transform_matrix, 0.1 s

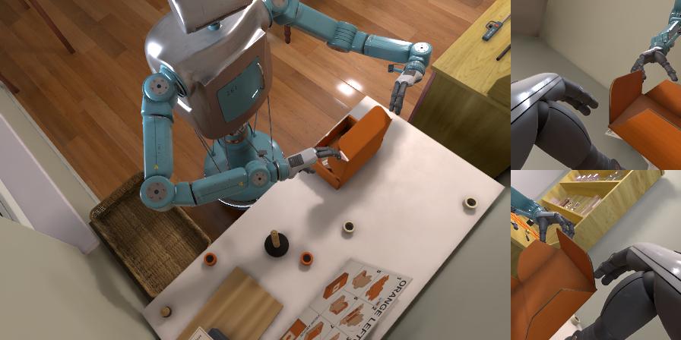R 531 -32 1018, 38 57 -73, 37 63 68, 85, tips 15 -3 124, 21 96 125, 4 97 125. L 585 262 1026, 37 -76 -53, 0 57 -82, 85, tips 15 4 125, 21 -97 126, 4 -97 125. Base. Camera 796 -459 2021, -37 24 -90, 72 69 -11
right matrix: -0.844 0.374 0.383 0.531 0.535 0.627 0.566 -0.032 -0.029 0.683 -0.730 1.018; gripper: 0.085; thumb: 0.015 -0.003 0.124; index: 0.021 0.096 0.125; middle: 0.004 0.097 0.125
left matrix: -0.927 0.000 0.374 0.585 -0.308 0.571 -0.761 0.262 -0.214 -0.821 -0.530 1.026; gripper: 0.085; thumb: 0.015 0.004 0.125; index: 0.021 -0.097 0.126; middle: 0.004 -0.097 0.125
base: 0.000 0.000 0.000

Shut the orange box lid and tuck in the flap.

right matrix: -0.894 0.105 0.435 0.566 0.408 0.590 0.697 -0.018 -0.183 0.801 -0.570 1.026
left matrix: -0.927 -0.001 0.374 0.585 -0.308 0.571 -0.761 0.262 -0.213 -0.821 -0.530 1.026; index: 0.021 -0.096 0.126
